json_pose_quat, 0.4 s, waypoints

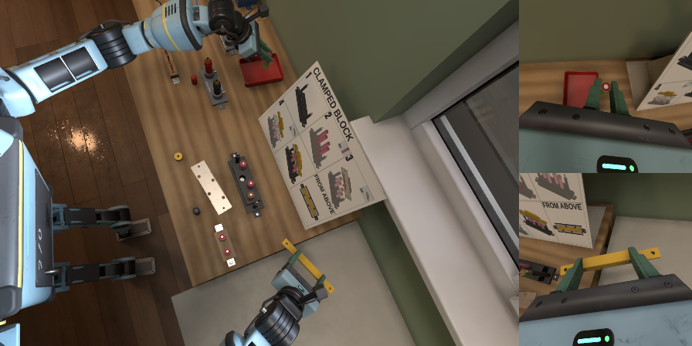R 722 -226 142, 63 41 -66, 54 -84 0, 79. L 750 424 169, 68 -9 -73, -14 -99 -1, 17. Base. Camera 517 -154 919, 16 26 -95, 97 -21 11
{"right": {"position": [0.722, -0.226, 0.142], "rotation": [0.116, -0.874, -0.256, -0.396], "gripper": 0.079}, "left": {"position": [0.750, 0.424, 0.169], "rotation": [0.021, 0.927, -0.066, 0.370], "gripper": 0.017}, "base": [0.000, 0.000, 0.000]}

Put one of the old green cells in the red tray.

{"right": {"gripper": 0.069}, "left": {"position": [0.762, 0.454, 0.113], "rotation": [0.005, 0.929, -0.026, 0.370], "gripper": 0.000}}
